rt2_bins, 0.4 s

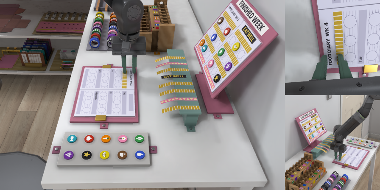R 597 114 25, 2 0 -100, -99 14 -2, 22. Camera 482 -629 564, 17 73 -66, 98 -18 5

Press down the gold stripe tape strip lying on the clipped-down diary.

0 126 109 137 128 128 128 204
